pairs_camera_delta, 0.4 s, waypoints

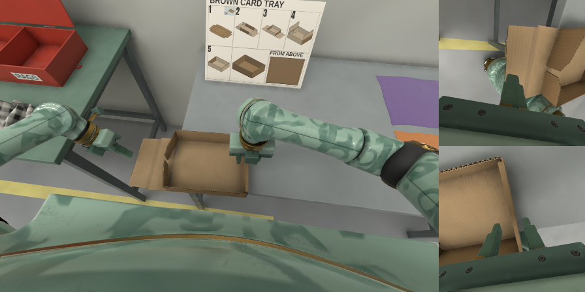R 84 43 569, 1 47 88, 100 5 -4, 39. L -305 25 627, 46 44 77, 86 -1 -51, 0. Base. Head 7 63. Camera 1401, 0 -45 -89

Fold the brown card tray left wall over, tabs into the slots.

R: position x=-39 y=-5 z=+9 rotation rx=-0.2 ry=+0.1 rz=+0.2 | L: position x=-6 y=+12 z=+14 rotation rx=-2.5 ry=-1.1 rz=-6.3 grip=+1 | base forward=+0 left=+0 turn_left=+0.1 | head pan=-0.4 tilt=+0.0
